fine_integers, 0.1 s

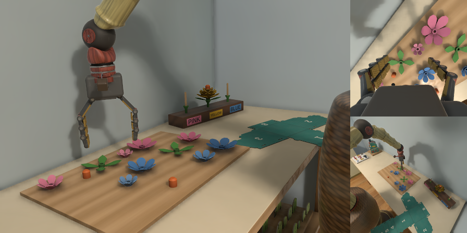R 682 241 72, -1 -1 -100, -55 -83 1, 115. Base. Camera -35 701 350, 69 -68 -26, -71 -70 -5
68205,24079,7186,29973,-9049,-59,11491,0,0,0

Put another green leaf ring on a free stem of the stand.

67602,27225,6477,29856,-9662,-66,11490,16,1,1
